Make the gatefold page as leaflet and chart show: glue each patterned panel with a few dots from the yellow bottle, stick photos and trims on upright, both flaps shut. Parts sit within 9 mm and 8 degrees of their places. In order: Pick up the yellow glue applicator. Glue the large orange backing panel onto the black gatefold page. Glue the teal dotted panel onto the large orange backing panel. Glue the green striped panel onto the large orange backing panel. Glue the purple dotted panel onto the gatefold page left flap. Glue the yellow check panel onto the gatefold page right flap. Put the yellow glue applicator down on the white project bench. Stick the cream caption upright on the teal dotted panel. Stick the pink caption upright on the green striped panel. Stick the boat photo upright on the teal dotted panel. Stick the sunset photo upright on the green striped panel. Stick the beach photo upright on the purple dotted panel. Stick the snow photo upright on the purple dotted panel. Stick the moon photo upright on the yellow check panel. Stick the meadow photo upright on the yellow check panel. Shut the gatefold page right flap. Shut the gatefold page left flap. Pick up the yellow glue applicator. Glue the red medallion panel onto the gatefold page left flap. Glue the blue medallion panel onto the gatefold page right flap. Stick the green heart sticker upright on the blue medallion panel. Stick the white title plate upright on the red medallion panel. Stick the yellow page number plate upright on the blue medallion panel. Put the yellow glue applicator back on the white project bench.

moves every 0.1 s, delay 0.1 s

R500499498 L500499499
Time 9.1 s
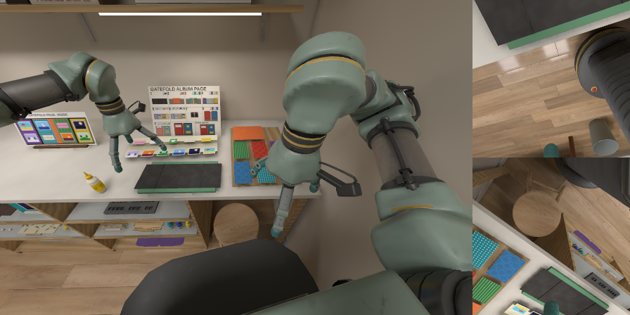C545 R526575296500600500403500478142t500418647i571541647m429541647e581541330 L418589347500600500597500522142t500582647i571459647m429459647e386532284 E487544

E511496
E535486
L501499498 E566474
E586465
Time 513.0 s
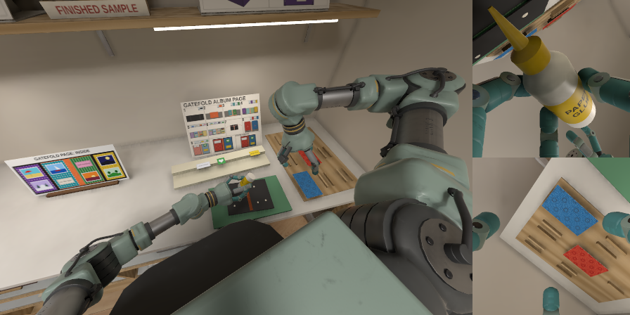C549 R559604336543590494467522592100t500442646i550529646m450529646e602542329 L511646338586518548453490588035t500534646i518489644m483488644e415616259 E471549

L495505498
L496503498
hold
hold
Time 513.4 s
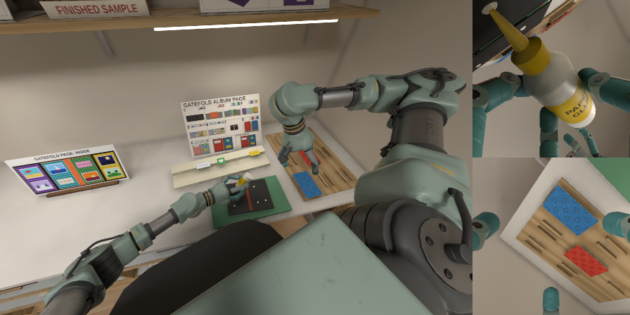C549 R559604336543590494467522592100t500442646i550529646m450529646e602542329 L509648339586518548453490587035t500534646i518489644m483488644e415617258 E471549

L499500498
Lt500471487i496516495m506520492
hold
L499500498
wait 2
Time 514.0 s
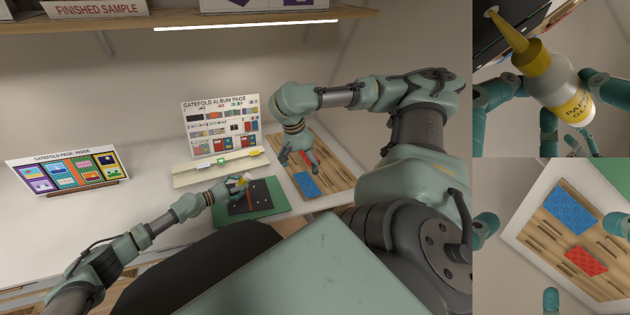C549 R559604336543590494467522592100t500442646i550529646m450529646e602542330 L509648339586518548453490587035t500534646i518489644m483488644e415617258 E471549

L502495499
L506491500
L512489500
L516491500
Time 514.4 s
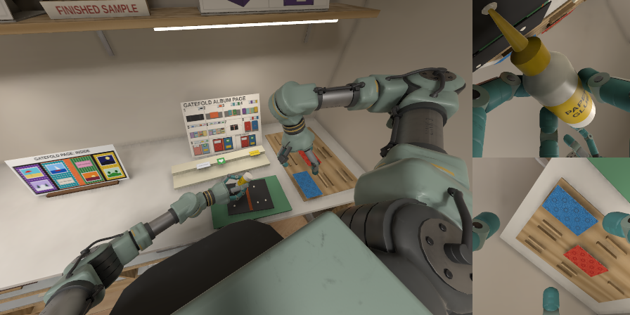C549 R559604336543590494467522592100t500442646i550529646m450529646e602542329 L511647339585518549452490587035t500534646i519489644m483487644e415616260 E471549

L517496500
L515500499
L507504498
L500506497
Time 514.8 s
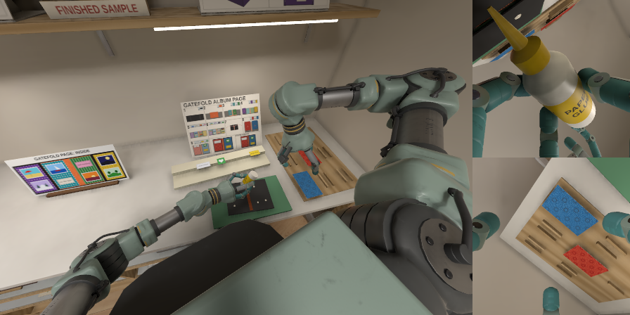C549 R559604336543590494467522592100t500442646i550529646m450529646e602542329 L516646339586518548453490587035t500534646i519489644m483487644e419616261 E471549

L496505498
L496503498
L497502498
hold
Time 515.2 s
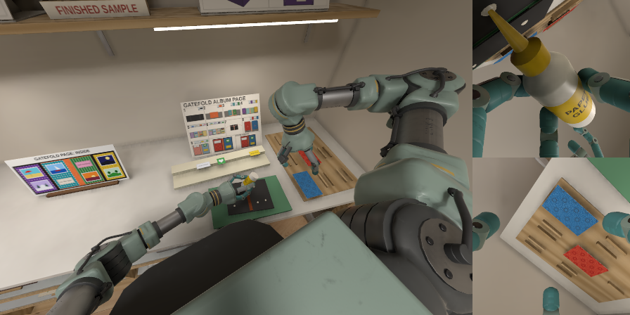C549 R559604336543590494467522592100t500442646i550529646m450529646e602542330 L515648339586518549453490587035t500534646i518489644m483487644e419618261 E471549

hold
hold
hold
L502495499
L505491498
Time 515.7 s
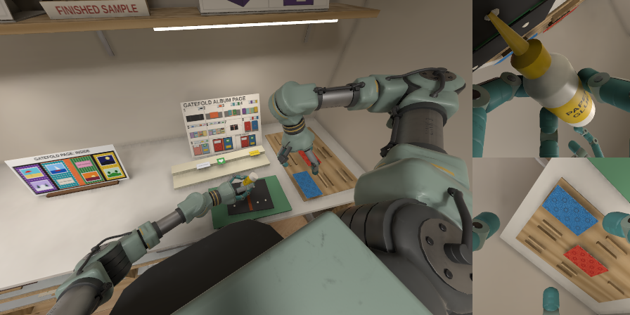C549 R559604336543590494467522592100t500442646i550529646m450529646e602542330 L515649339586518549453490587035t500534646i518489644m483487644e419617261 E471549

L507489489
L507491478
L505496473
L503500475
